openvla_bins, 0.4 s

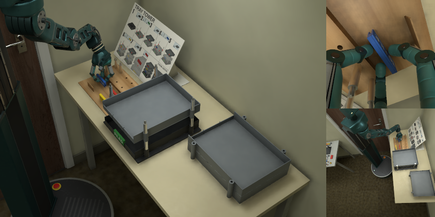R -296 -149 2086, -6 75 65, -90 -32 29, 30, tips 0 -23 152, 20 12 152, -20 12 152. Base. Camera 1363, 0 -73 -68

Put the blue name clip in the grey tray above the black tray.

128 128 128 128 128 128 43 128 131 128 125 126 128 130 127 128 128 128 128
